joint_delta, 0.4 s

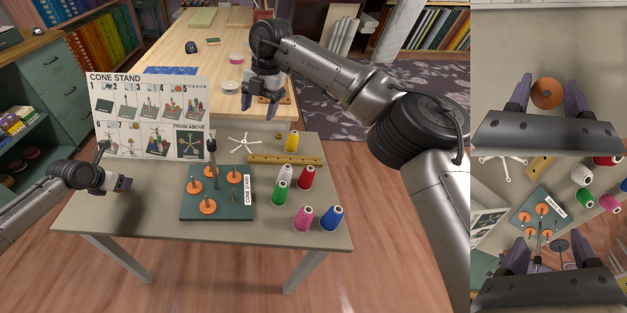R joints 103 28 -91 54 -76 102 -99, 663 -252 279, -8 12 -99, -81 -59 0, 66. L joints 82 28 -94 59 92 -48 -9, 743 187 54, 42 -32 -85, -61 -79 0, 51. Torso joints 575. Base. Head -20 47. Camera 235 -27 605, 64 -23 -73, -34 -94 0

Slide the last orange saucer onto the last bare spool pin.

R500500500501500499500500 L568484434670380495791494 B500500500 E501500
